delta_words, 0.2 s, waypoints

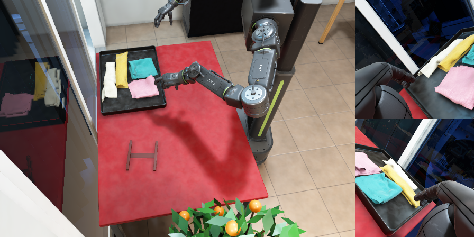R -70 1013 1403, -13 95 -28, -81 -26 -52, 81, tips 12 -10 103, 20 89 104, 5 89 105, -9 34 56, -18 33 50. L -44 1003 926, -26 95 17, 95 28 -12, 81, tips 12 11 103, 20 -90 104, 5 -90 105, -8 -34 55, -18 -33 50. Base. Camera 1161, 1 81 59, 100 -1 0

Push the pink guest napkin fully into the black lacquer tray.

R right 12 up 7 away 6 cw 3 tipleft 1t500500500i500500500m500500500r500500500l500500500 L right 12 up 4 near 12 cw 1 close 1t501500500i500500500m500500500r500500500l500500501 B500500500
